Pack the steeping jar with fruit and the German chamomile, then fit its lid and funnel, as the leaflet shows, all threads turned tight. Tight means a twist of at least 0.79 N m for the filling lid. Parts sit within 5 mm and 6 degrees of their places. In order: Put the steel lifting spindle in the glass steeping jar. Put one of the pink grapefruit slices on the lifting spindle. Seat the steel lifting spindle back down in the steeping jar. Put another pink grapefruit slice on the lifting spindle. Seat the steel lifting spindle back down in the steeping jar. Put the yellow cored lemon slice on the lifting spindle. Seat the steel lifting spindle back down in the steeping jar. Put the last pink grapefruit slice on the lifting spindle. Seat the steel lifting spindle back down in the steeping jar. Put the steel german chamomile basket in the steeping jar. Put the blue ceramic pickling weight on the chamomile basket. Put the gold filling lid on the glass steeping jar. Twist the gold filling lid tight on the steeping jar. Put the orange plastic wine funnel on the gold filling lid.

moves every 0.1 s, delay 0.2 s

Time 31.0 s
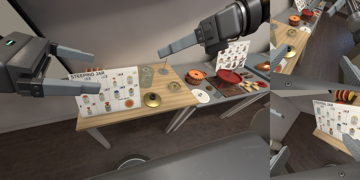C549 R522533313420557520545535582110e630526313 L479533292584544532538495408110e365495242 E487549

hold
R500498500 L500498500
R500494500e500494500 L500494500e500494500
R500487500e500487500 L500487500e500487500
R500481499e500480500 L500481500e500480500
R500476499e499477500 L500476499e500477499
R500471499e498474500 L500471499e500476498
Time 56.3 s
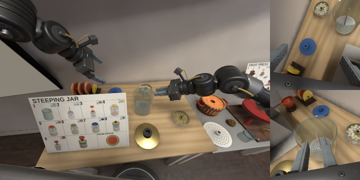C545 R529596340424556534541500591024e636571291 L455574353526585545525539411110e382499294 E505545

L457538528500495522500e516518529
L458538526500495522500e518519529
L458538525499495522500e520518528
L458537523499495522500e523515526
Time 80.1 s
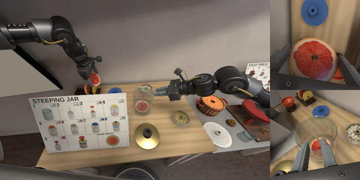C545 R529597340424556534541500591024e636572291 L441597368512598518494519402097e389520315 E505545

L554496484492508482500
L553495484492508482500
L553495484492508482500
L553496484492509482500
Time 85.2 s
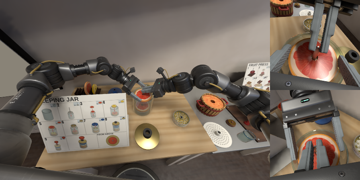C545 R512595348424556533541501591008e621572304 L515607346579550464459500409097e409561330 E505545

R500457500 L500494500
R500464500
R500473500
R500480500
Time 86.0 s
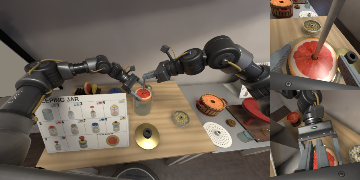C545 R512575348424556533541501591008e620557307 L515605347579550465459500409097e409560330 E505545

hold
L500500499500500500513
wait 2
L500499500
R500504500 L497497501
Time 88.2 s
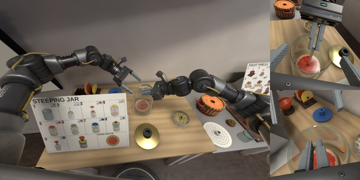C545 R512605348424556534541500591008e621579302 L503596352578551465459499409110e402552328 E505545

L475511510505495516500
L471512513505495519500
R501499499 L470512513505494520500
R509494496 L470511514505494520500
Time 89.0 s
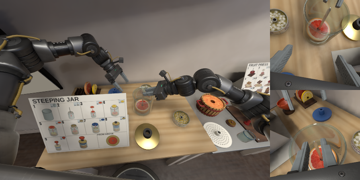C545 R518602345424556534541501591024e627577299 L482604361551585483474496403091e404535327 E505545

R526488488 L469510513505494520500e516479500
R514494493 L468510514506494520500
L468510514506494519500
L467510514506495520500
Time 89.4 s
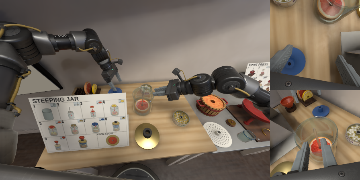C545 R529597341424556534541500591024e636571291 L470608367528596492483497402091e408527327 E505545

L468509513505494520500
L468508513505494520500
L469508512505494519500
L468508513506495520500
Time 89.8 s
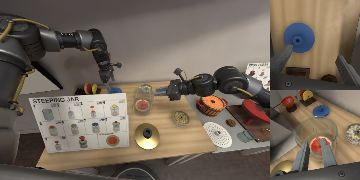C545 R529597340424556534541501591024e636571291 L457612372503600500491500400091e416524328 E505545

L467508513506495520500
L467507513505494520500
L468507512505494519500
L470507512505494519500
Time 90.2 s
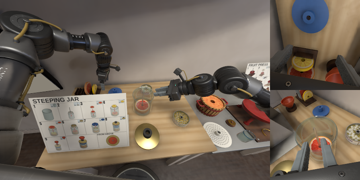C545 R529597340424556534541501591024e636571291 L444615377476597506498506400091e424524329 E505545

L472506511505495518500
L477505509504496515500
L482503507504497511500
L491501504
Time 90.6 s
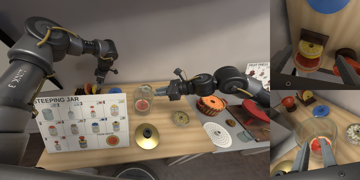C545 R529597340424556534541501591024e636571291 L433617381454588509503512401091e433528331 E505545

hold
hold
hold
hold
L496510501
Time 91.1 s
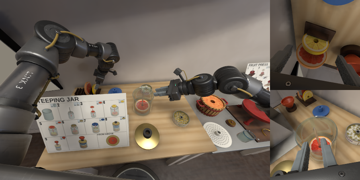C545 R529597340424556534541501591024e636571291 L431617382450586511503514401091e435530332 E505545

L491520502
L486530502
L485531504500501500500
R500500500 L486530503
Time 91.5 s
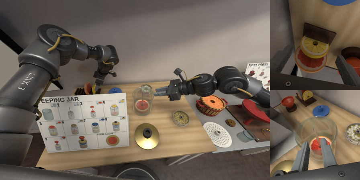C545 R529597340424556534541501591024e636571291 L427625383450586510503514401091e433534333 E505545

L489524502
L492518501
L494513501500500500500
L496508501
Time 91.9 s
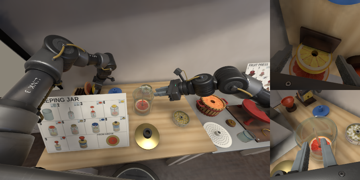C545 R529597340424556534541501591024e636571291 L423634384450586511503514401091e431541334 E505545

hold
hold
hold
L500499500500500500495
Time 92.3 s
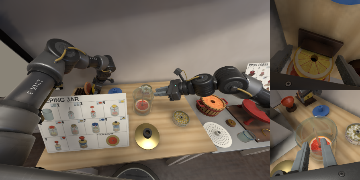C545 R529597340424556534541501591024e636571291 L422636384450586511503514401091e431543334 E505545

hold
hold
L500500500500500500495
hold
L500500499500500500495
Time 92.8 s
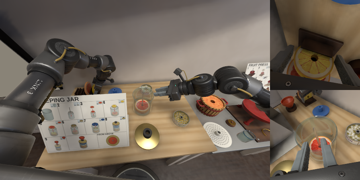C545 R529597340424556534541501591024e636571291 L422636384450586510503514401081e431543334 E505545

hold
L500500500500500500495
hold
L500500500
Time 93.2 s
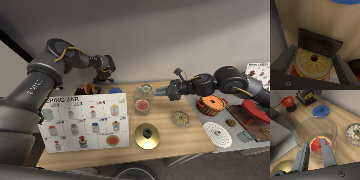C545 R529597340424556534541501591024e636571291 L422636384450586510503514401077e431543334 E505545

L500500500500500500495
hold
L500500500500500500505
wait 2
L500488500
L500475500
L500459499
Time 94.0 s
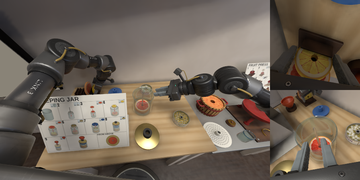C545 R529597340424556534541501591024e636571291 L422635384449586510503514401075e431542334 E505545

L502450497500500499500
L508444496499501496500
L516444494498502493500
L526453490496503488500e493461486
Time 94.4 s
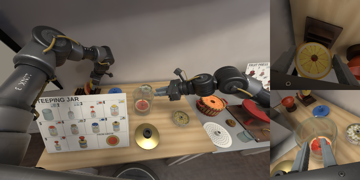C545 R529597340424556534541501591024e636571291 L424617383451587511502514401075e428529331 E505545

L534465487495504484500e494463485
L540477484494505481500e490472487
L542487483494506481500
L542493483494506480500
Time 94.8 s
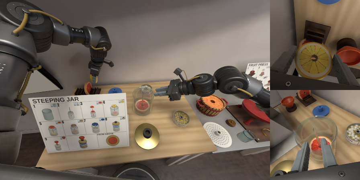C545 R529597340424556534541501591024e636571291 L435602379469595508499508400075e425515326 E505545

L542496484494506480500
L542496483494506480500
L542495483494506480500
L542494483494505480500
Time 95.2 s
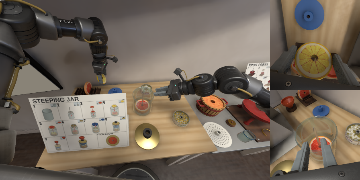C545 R529597340424556534541501591024e636571291 L454599372498600502491501400075e419513324 E505545

L543495483494505479500
L543495482494505479500
L542494482495506480500
L542494482495506480500
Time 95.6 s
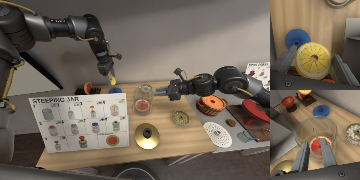C545 R529597340424556534541501591024e636571291 L470596365524597493484497401075e412517324 E505545

L542494483494506480500
L541496483494506480500
L541498483494505480500
L540500483494505480500
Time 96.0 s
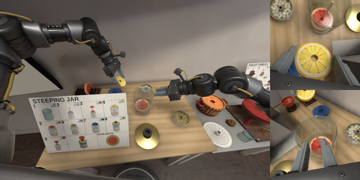C545 R529597340424556534541501591024e636571291 L484594359544589485476496403075e407524325 E505545

L540502483494505479500
L540504483494506479500
L540506483494506479500
L538507485494505480500
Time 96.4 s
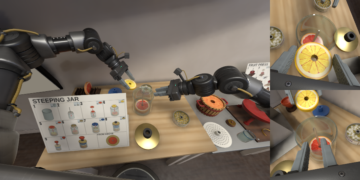C545 R529597340424556534541501591024e636571291 L499595353564573475468497405075e405536328 E505545

L535508486495505482500
L529507488496504485500
L521506491497503489500
L511504495498501493500
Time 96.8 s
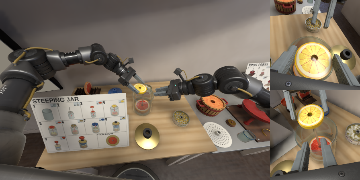C545 R529597340424556534541501591024e636571291 L514597347578553466460499408075e407550330 E505545

hold
hold
hold
hold
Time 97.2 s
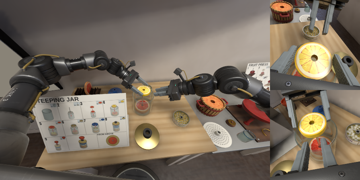C545 R529597340424556534541501591024e636571291 L516598346580549465459500409075e408554330 E505545

L500506500
L500512500
L500517500
R498500500 L500517500
R491503504 L500516500
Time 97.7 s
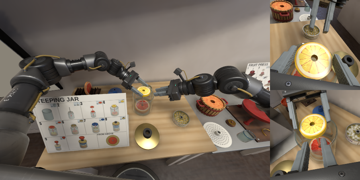C545 R529597340424556534541501591024e636571291 L516601346580549465459500409075e408556330 E505545

R482506508 L500514500
R472510513 L500511500
R467511515 L499510500
R469511513
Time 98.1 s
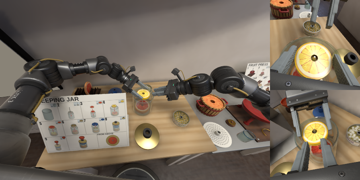C545 R525598342424556534541501591024e631573296 L516607346580549465459500409075e409559331 E505545

R476508510
R487504505
hold
L501500500
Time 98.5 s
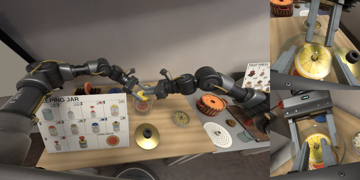C545 R514602347424556533541501591024e623576302 L516609346580549465459500409075e409560330 E505545

hold
R500500500 L500500500
hold
hold
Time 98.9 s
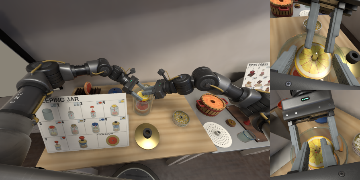C545 R513602347424556534541501591024e622576302 L516609346580549465459500409075e409560330 E505545

hold
L499500500
hold
hold
L500499499
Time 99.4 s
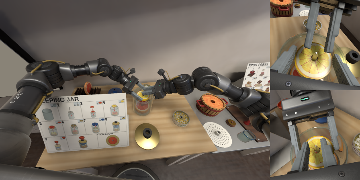C545 R513602347424556534541501591024e622576302 L515609346580549465459500409075e409560330 E505545

hold
R499502500
R498505501
R497508501
R497508502
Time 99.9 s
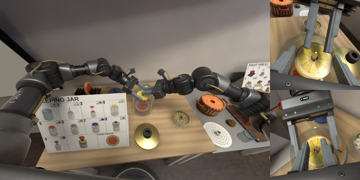C545 R513603347424556534541501591024e622577302 L515609346580549465459500409075e409560330 E505545

R497506501 L500500500
hold
hold
hold
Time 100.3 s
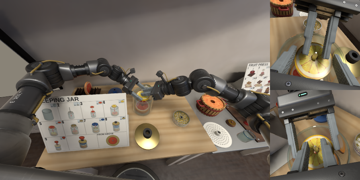C545 R512605348424556534541501591024e621579303 L515609346580549465459500409075e409560330 E505545

R500500500500500500476
hold
hold
hold
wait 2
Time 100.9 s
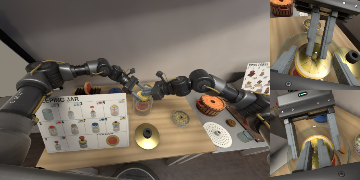C545 R512605348424556534541501591008e621579303 L515609346580549465459500409075e409560330 E505545

R500498500
R500488500
R500474500
R500458499 L500497500
R500449499 L499495499
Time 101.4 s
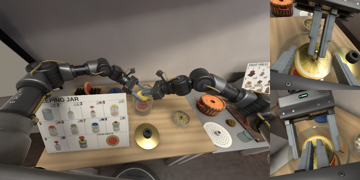C545 R512600348424556533541501591008e621576303 L515609346580549465459500409075e409560330 E505545

R500449499 L500493499
R500457499 L500493499
R500469500 L500493500
R500478500 L500494500
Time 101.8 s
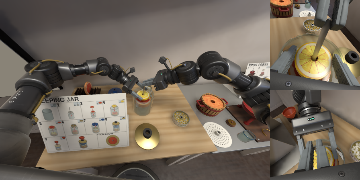C545 R512582348424556534541501591008e620563307 L515607346580549465459500409075e409559330 E505545

R500488500 L500496500
hold
hold
hold
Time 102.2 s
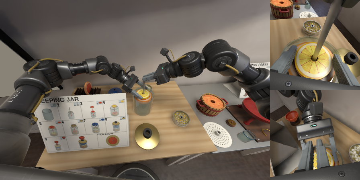C545 R512578348424556534541501591008e620559307 L515605346580549465459500409075e408558330 E505545

hold
L500499499500500500516
hold
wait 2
R500500500 L499499500
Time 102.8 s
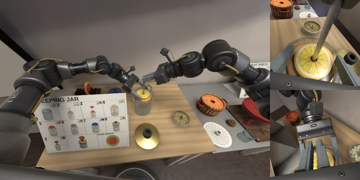C545 R512578348424556534541501591008e620559307 L515605346580549465459500409091e408558330 E505545

R500508500 L495495502
R500519500 L489491505
R501532499 L485487506
R501541499 L484487507
